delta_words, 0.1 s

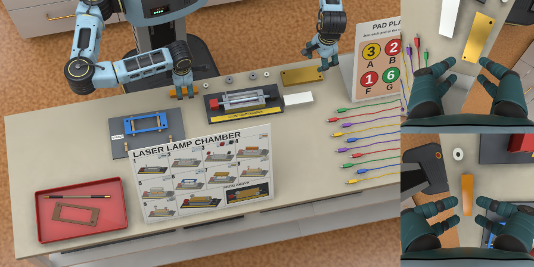R -79 1776 914, 1 100 0, 16 0 -99, 25, tips 19 -21 109, 19 21 109, -19 21 109, -19 -21 109. L 374 1688 966, 0 100 0, -48 0 88, 39, tips 19 28 131, 19 -28 131, -19 -28 131, -19 28 131. Base. Camera 2625, -1 92 39, 100 1 0

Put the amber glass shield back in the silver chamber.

R down 27 near 1 tipaway 0 open 1t500499500i500500500m500500500r500500500 L right 0 open 1t500500500i500500500m500500500r500500501 B500500500
